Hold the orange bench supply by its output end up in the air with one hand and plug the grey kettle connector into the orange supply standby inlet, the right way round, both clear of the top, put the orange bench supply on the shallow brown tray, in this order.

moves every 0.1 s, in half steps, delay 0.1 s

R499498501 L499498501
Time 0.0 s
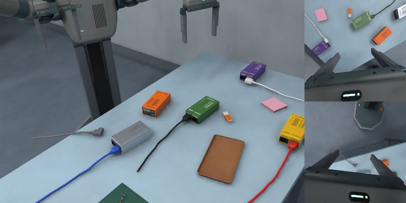C534 R396608523500600500592500539128e312554522 L537619536500600500408500461128e548565620

B503500499
B511501495
B522501490
B533501484
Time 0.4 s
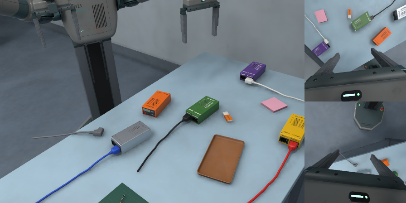C534 R396608521500600500593500537128e312554519 L537619531500600500407500463128e549565614

L500504494 B542501481
B549502478
B551502477
B551502476
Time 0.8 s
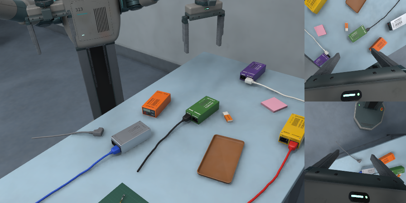C534 R396609502500600500595500532128e312555507 L538620504500600500405500468128e554565587

B547502478
B542502481
R497498506 B534501484
B524501489
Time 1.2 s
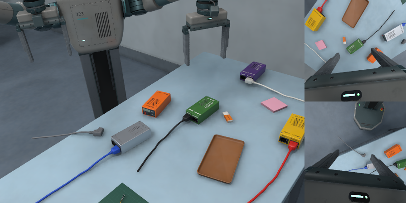C534 R394608486500600500596500526128e311554496 L536620480500600500404500474128e557565563

B512501494
hold
hold
hold
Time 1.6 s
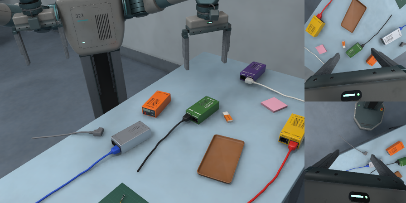C534 R394608484500600500597500525128e310554495 L535619477500600500403500475128e558565559

hold
hold
hold
hold
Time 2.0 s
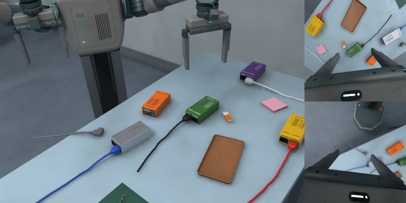C534 R394609483500600501597500525128e311554494 L536620476500600500403500475128e558565558

hold
R503506500503502500485 L490502507500504500495
R507516493506504500470 L481512509500508500491
R516534482514506501500 L461526517503514500500
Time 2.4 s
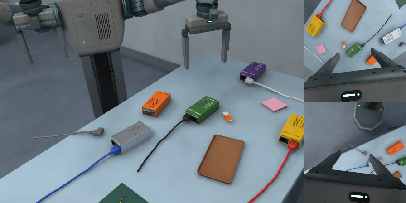C534 R394609484500600501597500525098e311555494 L535620477500600500403500476119e558565558

R525550474520510501484 L442540526503522500495
R538570465528514501500 L421554538504532499500
R547588457534518501485e566562448 L403566546504540499496
R556600449540520502500e576572444 L390574552506544500500
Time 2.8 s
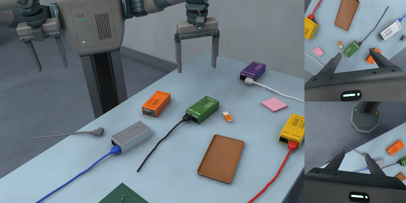C534 R399618479499599515598498518067e318561488 L525627481501600502401501490110e558568558

R559606446542520502485e584580444 L385580555506546500495
R562608443544522500500e591588446 L382582557507546502500
R562610443544522500500e594594452 L380582556507548502500
R562608443542522502500 L380582556507548502500
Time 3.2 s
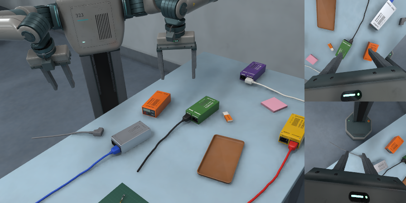C534 R409635470501593538600497507052e331574480 L507640489502600505401501515105e557572554

R562608443542522502500 L383582556506548500500e464524443
R562608443542522502500 L385586555506546500500
R562610446541522500500 L395592551506542500500
R557614456538520500500 L418596540506532500500
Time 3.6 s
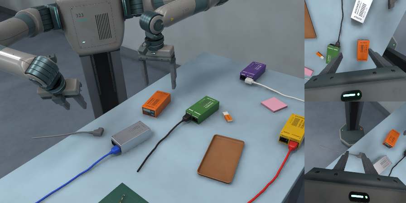C534 R419651461505581558600498494052e348590475 L489653497504600507408501539105e552576545

R552618468533518500500 L442596529504522502500
R539614492523512501500 L470580517
R526604511513508502500 L485562511
R512580522 L494536505
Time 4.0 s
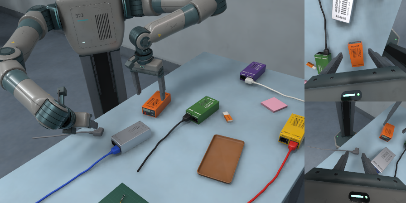C534 R426669457510571570599500486052e364606475 L483667500505600509412500547105e549583540

R505556520
R499532514
hold
hold
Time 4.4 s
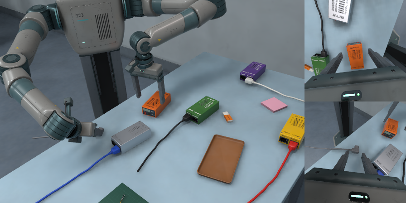C534 R426676459510571570599500486052e364611475 L482669500504600509412500547105e549584539

hold
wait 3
R498496504 L497496503
R497496506
hold
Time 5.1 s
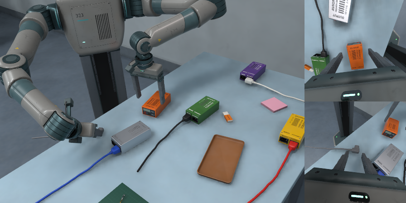C534 R426677460510571570599500486052e364611475 L482669500504600509412500547105e549584539

L497496503
hold
hold
R501500507496500501500 L499506501500502500500
R504504513491500505500 L500516500500502500496
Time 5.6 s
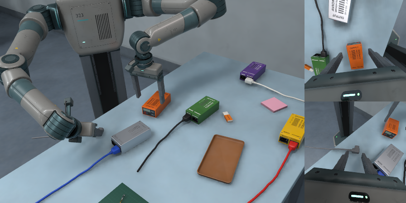C534 R426676460510571570599500486052e363610475 L482669500504600509412500547105e549584539

R505512523486498508500e492480497 L500534500e496520493
R506518530484498509497 L501550499499502499491e492524488
R504524531486500508500 L500560500
R503524530491500505497 L500564500500502500496
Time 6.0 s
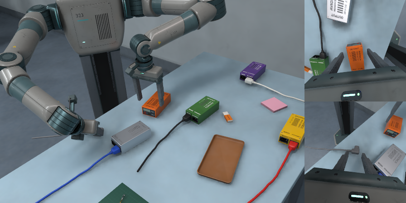C534 R427679463506576565599503486049e360607474 L482674500505600508412500548096e549587538

R502524526 L497556500
R501520518 L499546501500500500496
R499512514 L499536501
L499526501
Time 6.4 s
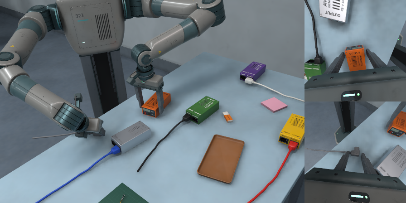C534 R428682466505578563599505486048e358608474 L482683500505600509413500549088e548592537

L499516501
R500498503500500500497
R500498503500500500497
hold
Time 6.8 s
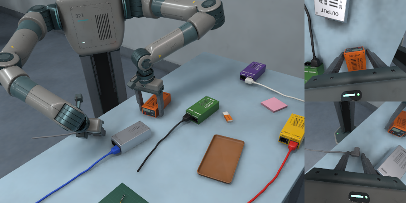C534 R428683467505578563599505486045e358608474 L482686500505600509413500549088e548594537

hold
R499498501500500500460 L500498503500500500460
R499498501500500500460 L500498503500500500460
R499498501500500500490 L500498503500500500460
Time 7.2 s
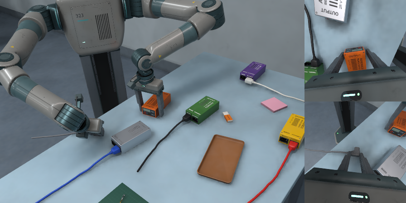C534 R428683467505578563599505486035e358608474 L482686500505600509413500549088e548594537

R499498501500500500490
R497498503500500500490 L499498501
hold
L499498501500500500460
R500498503 L499498501499500501490
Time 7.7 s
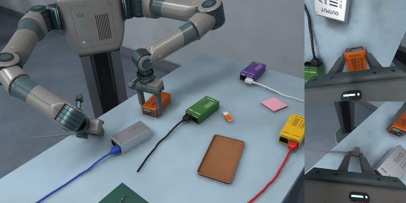C534 R428683467505578563599505486035e358608474 L482686500505600509413500549070e548594537

L499498501499500501490
L499498501500500500490
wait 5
R499492501 L499488501
R499484501 L499474501
R499468501 L499444501
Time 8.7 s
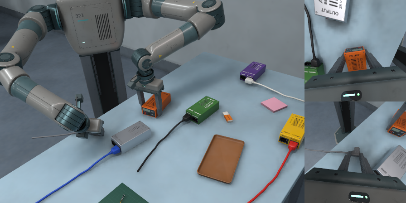C534 R428683467505578563599505486035e358608474 L482686500505600508413500549070e548593537

R497454503 L499414501
R497434503 L500384500500494500500e504434513
R497418503 L504368496500484500500e504428516
R497402503 L511376485501466499500e499428514
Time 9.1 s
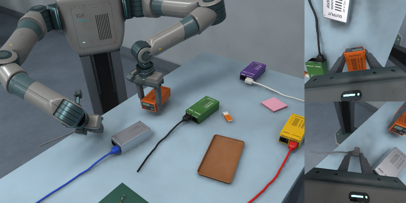C534 R428676467505578563599505486035e357603474 L482674499504600508412500547070e549585540

R498394504 L517396477501450499500
R498390504 L523422468501438499500
R499388501501502499500 L524440464501432499500
R504390499501506499500e503444503 L527456464500430500500
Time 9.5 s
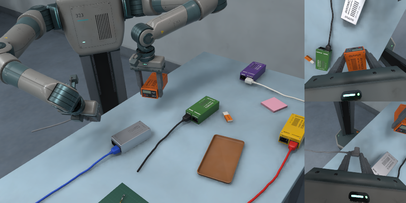C534 R428660467505578562599505486035e355595474 L485658496502600509403500523070e550577542

R512392495501514499500 L525466466500428500500
R522408485503524497500 L524472464500428500500
R532424479503534497500 L524476464501428499500
R538446473503540494500 L526480463501430499500e497490500
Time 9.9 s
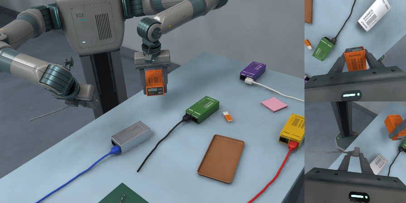C534 R430645465511577562598504478035e354587475 L489653490498600509401500485070e550576543

R541462471502544496500 L524482461501430499500e497490500
R544476471503544494500 L524482461500430500500e497490500
R545484469502546496500 L524480461500428500500e497492500
R544490468503546494500 L526480463500428500500e497492500
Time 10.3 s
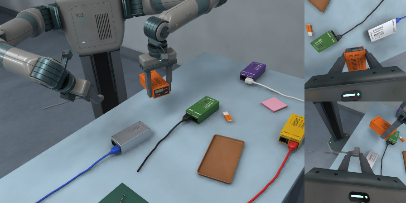C534 R437639460526576559590503457035e352586475 L493651484495600508414500449070e550574544

R544494468500548494500 L526482463500428500500e496494498
R542496466500546494500 L526482463501428501500e494494497
R542498466500546494500 L526482463501428501500e494494497
R544498465503546494500 L526480463500428500500e494492497
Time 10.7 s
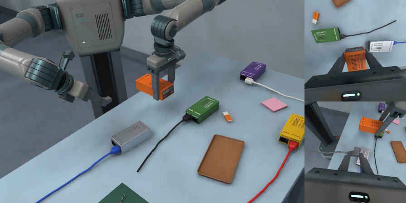C534 R444638455541575552577501436035e349586475 L498649478492600506440500420070e550572544

R544498465503546494500 L526480463500428500500e493492495
R545498466503548494500 L527480461500428500500e492492494
R545498466502546493500 L526482460500428500500e490494493
R549498468500546494500 L526482460499430501500e490492493
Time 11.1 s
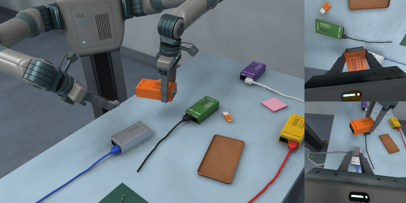C534 R451639449555573541559501420035e346586475 L502647471491600503474500403070e549571544

R554498470500546494500 L526482463499430501500
R560498477502542496500 L525482466499434501500
R567498484502536496500 L524482470500440500500
R567498499502524496500 L518484475500452500500
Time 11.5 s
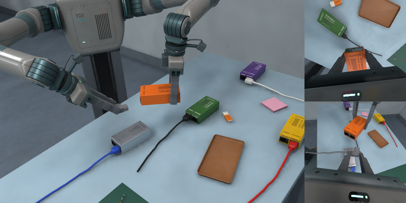C534 R460639445564571527539500408035e346585475 L506645465491600499511500401070e548569543

R562498508 L512488481500466500500
R548498513 L505492490499480501500
R532498511 L502494496499490501500
R517498509
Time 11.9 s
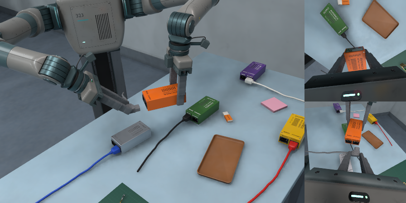C534 R469639445567571523532500405035e351584475 L508644462491600498529500404070e547569543

hold
L497494503
hold
hold
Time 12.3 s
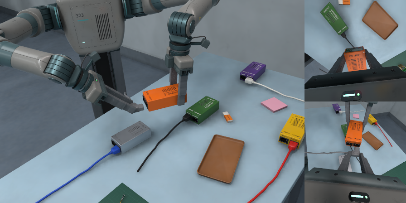C534 R471639446567570522531500405035e352585475 L509644462491600497530500405070e548569543

hold
hold
L497494503
L497494503499498501500
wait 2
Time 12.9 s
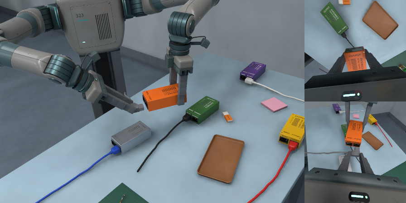C534 R471639446567570522532500405035e352585475 L508644462491600497531500405070e548568543

L497494503500500503500
hold
hold
R501496507500502500500
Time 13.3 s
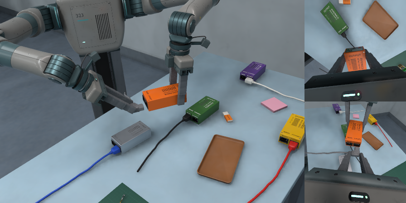C534 R471639446567570522532500405035e352585475 L508644462491600497531500405070e548569543

R504496510
R508496512
R508496512
R508496509
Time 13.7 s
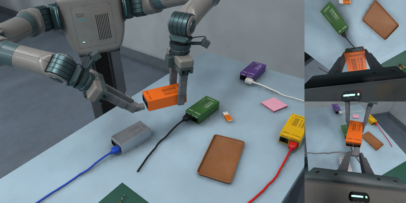C534 R472639447567570522531500405035e352584475 L508644462490600497531500405070e548569543

R508496506e517494501
R508498506e518498499
R508498506
R511498506
